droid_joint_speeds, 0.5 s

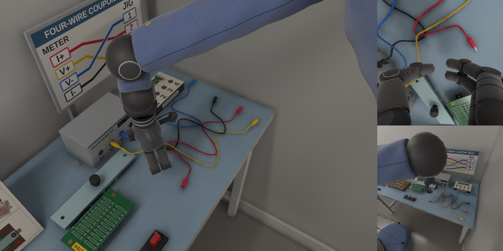R joints 102 48 -121 112 -70 -6 -14, 696 -339 65, 5 -10 -99, -97 23 -7, 22, tips 0 -23 159, 15 21 160, -15 22 160. Torso joints 732. Base. Camera 230 -89 759, 53 -43 -73, -63 -78 0

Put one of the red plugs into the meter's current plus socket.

[0.02, 0.20, -0.09, 0.14, 0.11, 0.02, -1.17, 0.85, 0.000, 0.000, 0.000, 0.000, 0.000, 0.000, 0.000, 0.000, 0.000, 0.010, 0.000, 0.000, 0.000]
